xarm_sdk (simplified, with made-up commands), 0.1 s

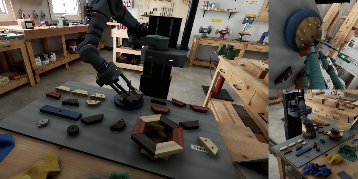R 454 -37 83, -32 58 -74, -94 -8 34, 42. Base. Camera 1058 161 459, -85 -26 -47, -33 94 8
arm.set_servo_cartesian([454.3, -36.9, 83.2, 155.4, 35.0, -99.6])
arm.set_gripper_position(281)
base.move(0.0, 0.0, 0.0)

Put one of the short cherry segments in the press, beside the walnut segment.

arm.set_servo_cartesian([453.6, -37.7, 78.9, 155.4, 34.5, -99.3])
arm.set_gripper_position(225)
